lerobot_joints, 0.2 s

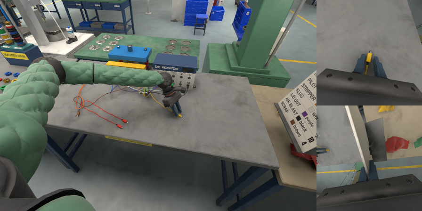R joints 107 66 -99 95 -72 92 22, 775 -478 379, -3 20 -98, 13 -97 -20, 4. L joints 76 45 -97 101 103 -57 -61, 729 112 29, -15 -48 -87, -95 31 -1, 25. Torso joints 767. Base. Head 19 45. Camera 142 24 669, 67 24 -71, 33 -94 -1
{"right_j1.pos": 107.4, "right_j2.pos": 66.0, "right_j3.pos": -98.5, "right_j4.pos": 94.6, "right_j5.pos": -71.7, "right_j6.pos": 92.1, "right_j7.pos": 21.7, "right_grip.pos": 4, "left_j1.pos": 75.9, "left_j2.pos": 45.3, "left_j3.pos": -97.3, "left_j4.pos": 100.8, "left_j5.pos": 103.1, "left_j6.pos": -57.1, "left_j7.pos": -61.3, "left_grip.pos": 23, "t1.pos": 767.4, "forward.pos": 0.0, "left.pos": 0.0, "turn_left.pos": 0.0, "pan.pos": 19.5, "tilt.pos": 44.5}

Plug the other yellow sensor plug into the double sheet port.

{"right_j1.pos": 107.5, "right_j2.pos": 66.0, "right_j3.pos": -98.4, "right_j4.pos": 94.5, "right_j5.pos": -71.4, "right_j6.pos": 92.2, "right_j7.pos": 21.7, "right_grip.pos": 0, "left_j1.pos": 75.0, "left_j2.pos": 45.1, "left_j3.pos": -97.3, "left_j4.pos": 100.2, "left_j5.pos": 102.6, "left_j6.pos": -56.6, "left_j7.pos": -61.8, "left_grip.pos": 23, "t1.pos": 767.8, "forward.pos": 0.0, "left.pos": 0.0, "turn_left.pos": 0.0, "pan.pos": 19.4, "tilt.pos": 44.5}
